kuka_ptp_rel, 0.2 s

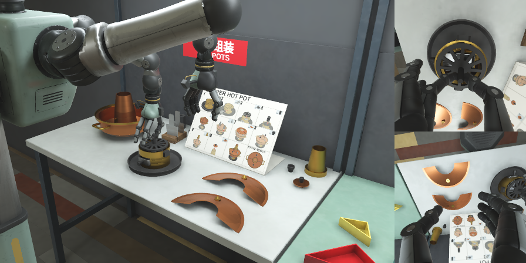R joints 128 58 -124 118 -80 16 58, 463 -328 327, 1 1 -100, 5 100 1, 69, tips 0 -44 145, 23 43 147, 0 42 147, -23 43 147. L joints 90 1 -115 74 -66 8 -18, 539 -19 130, -2 0 -100, 100 -3 -2, 8, tips 0 14 145, 23 -78 145, 0 -11 147, -23 -78 145. Torso joints 848. Base. Camera -437 -977 748, 73 55 -40, 60 -80 1

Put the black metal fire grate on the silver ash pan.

R: GRIP(70.0)
L: PTP_REL {A1 -0.90, A2 -0.41, A3 -0.49, A4 -1.07, A5 0.60, A6 -0.30, A7 -0.49}
L: GRIP(0.0)
